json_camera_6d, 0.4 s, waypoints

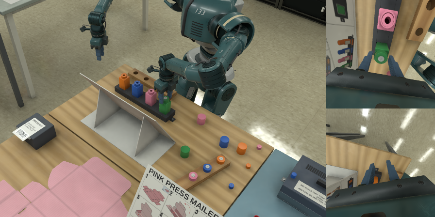R -318 -269 1761, -3 72 69, 19 -67 71, 33. L 10 -47 1605, -4 72 70, 69 -48 54, 45. Base. Camera 2050, 4 -71 -70
{"right": {"position": [-0.318, -0.269, 1.761], "rotation": [-0.982, -0.151, 0.115, 0.188, -0.674, 0.714], "gripper": 0.033}, "left": {"position": [0.010, -0.047, 1.605], "rotation": [-0.721, -0.503, 0.476, 0.692, -0.483, 0.537], "gripper": 0.045}, "base": [0.000, 0.000, 0.000]}

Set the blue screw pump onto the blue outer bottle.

{"right": {"position": [-0.318, -0.268, 1.761], "rotation": [-0.983, -0.147, 0.109, 0.180, -0.675, 0.715], "gripper": 0.032}, "left": {"position": [0.012, -0.061, 1.590], "rotation": [-0.719, -0.505, 0.478, 0.694, -0.480, 0.536], "gripper": 0.052}, "base": [0.000, 0.000, 0.000]}
